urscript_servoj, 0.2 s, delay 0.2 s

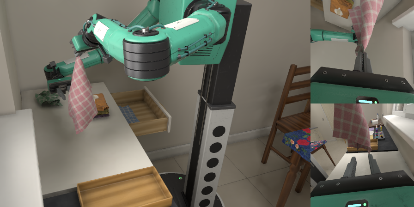R joints 35 23 -44 62 122 -88 -101, 562 -76 984, -37 92 -14, 93 37 0, 33. L joints 92 49 -98 130 61 -40 -144, 506 42 1228, 38 -66 -65, 86 51 -2, 2. Torso joints 836. Base. Camera 491 1159 1633, -23 -84 -49, -97 22 7
servoj([0.6119, 0.4028, -0.7615, 1.0822, 2.1231, -1.5330, -1.7563]) # right
rq_move(179) # right
servoj([1.6034, 0.8574, -1.7058, 2.2770, 1.0628, -0.6958, -2.5124]) # left
rq_move(251) # left
set_torso([0.836])
set_base([0.000, 0.000, 0.0000])

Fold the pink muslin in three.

servoj([1.6038, 0.8576, -1.7061, 2.2766, 1.0640, -0.6948, -2.5144]) # left
rq_move(255) # left
